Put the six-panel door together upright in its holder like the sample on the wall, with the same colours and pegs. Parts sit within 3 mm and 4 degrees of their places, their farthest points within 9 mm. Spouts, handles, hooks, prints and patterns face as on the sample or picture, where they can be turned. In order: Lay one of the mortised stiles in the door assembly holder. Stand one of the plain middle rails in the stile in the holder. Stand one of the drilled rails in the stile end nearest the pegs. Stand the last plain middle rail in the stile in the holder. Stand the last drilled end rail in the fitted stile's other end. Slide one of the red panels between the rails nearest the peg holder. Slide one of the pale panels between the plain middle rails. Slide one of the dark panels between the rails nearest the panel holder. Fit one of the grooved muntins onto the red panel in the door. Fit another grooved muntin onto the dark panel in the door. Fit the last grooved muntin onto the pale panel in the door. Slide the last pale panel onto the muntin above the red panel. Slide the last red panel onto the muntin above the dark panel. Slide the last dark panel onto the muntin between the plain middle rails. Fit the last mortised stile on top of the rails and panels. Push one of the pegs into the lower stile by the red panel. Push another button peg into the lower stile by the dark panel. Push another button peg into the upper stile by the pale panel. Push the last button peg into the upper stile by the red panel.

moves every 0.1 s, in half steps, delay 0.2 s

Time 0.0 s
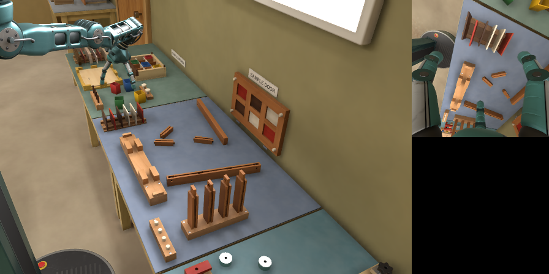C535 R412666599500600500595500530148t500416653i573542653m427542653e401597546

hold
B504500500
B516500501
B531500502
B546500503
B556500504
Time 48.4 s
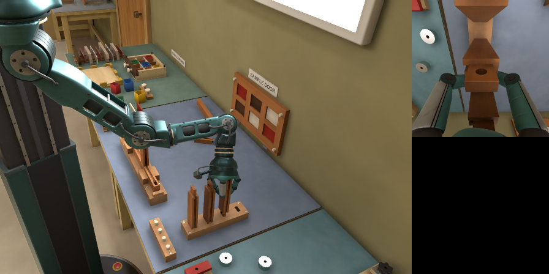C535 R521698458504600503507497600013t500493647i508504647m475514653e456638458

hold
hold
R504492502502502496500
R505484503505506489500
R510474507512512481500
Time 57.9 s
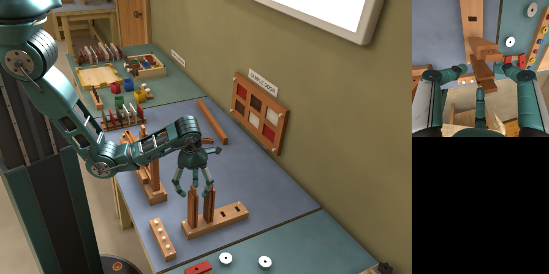C535 R498689449507597477491478403057t500463652i532519653m468519652e432655444

R499514502
R499508502
R500504500
R500502500
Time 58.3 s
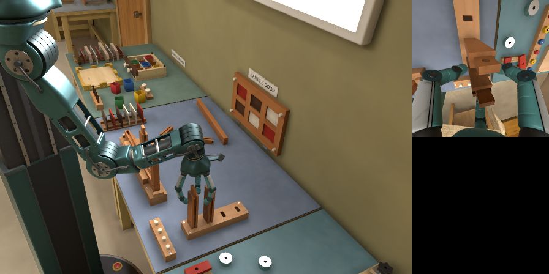C535 R500694447506597476491477403057t500463652i532519653m468519652e432655443

hold
hold
R499490502500498500500
R498488504
R501516503
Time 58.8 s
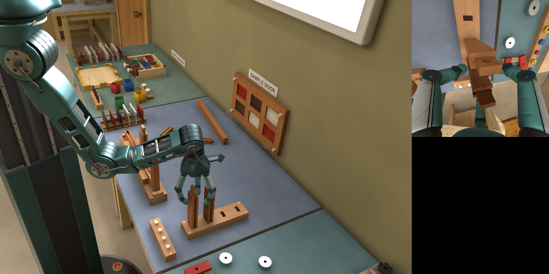C535 R500694447507597476491477403057t500463652i532519653m468519652e432655443

R500552500
R500566500
R500554500
R500532500
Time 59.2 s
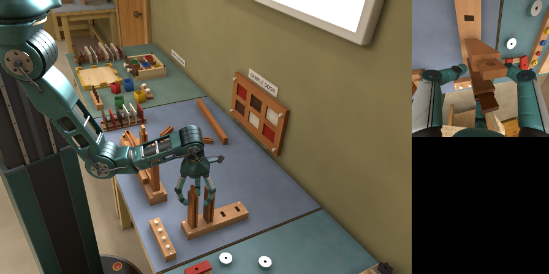C535 R500697448506597476492477403057t500463652i532519653m468519652e431656444

R498512499
hold
R500500500
Rt500503500i497498500m502499500
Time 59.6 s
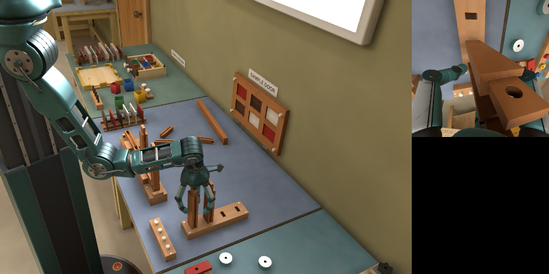C535 R500705448506597476492477403057t500463652i532519653m468519652e429656444

Rt500505500i495497500m504498500
Rt500505500
Rt500505500i495497500m504498500
Rt500505500i495497500m504498500
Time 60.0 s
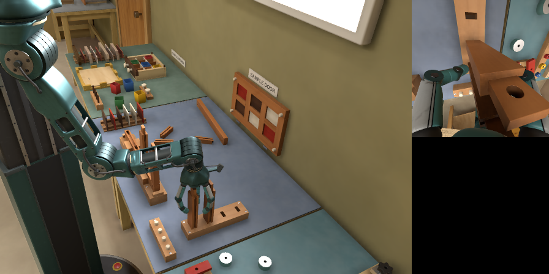C535 R500705448507597476492477403051t500466652i529517653m470517652e429656444

Rt500505500i495497500m504498500
Rt500505500i495497500m504498500
Rt500505500i495497500m504498500
Rt500505500i495497500m504498500
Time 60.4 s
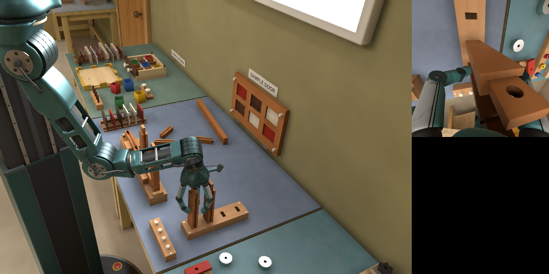C535 R500705448507597476492477403040t500472652i524514653m474515652e429656444

Rt500505500i495497500m504498500
Rt500505500i495497500m504498500
Rt500505500i499499499m501500500
Rt500501500i497499499m502499499
